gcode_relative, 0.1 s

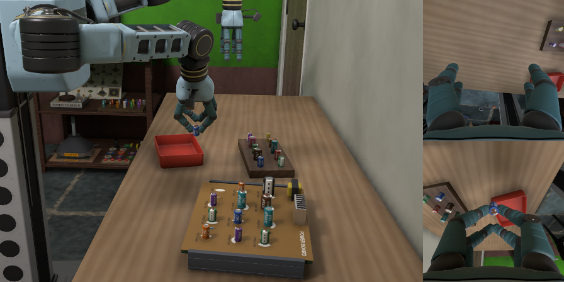R 416 -232 136, 6 35 -93, -98 18 0, 8, tips 19 -12 130, 19 12 130, -19 5 127, -19 -5 127. L 543 177 232, 0 0 -100, 0 -100 0, 112, tips 19 66 131, 19 -66 131, -19 -66 131, -19 66 131. Base. Camera 359 -1288 480, 8 93 -35, 100 -8 2

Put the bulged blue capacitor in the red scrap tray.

T1 G91 G1 X-6.7 Y18.4 Z-5.0 A2.7 B-0.2 C3.9 S0.0
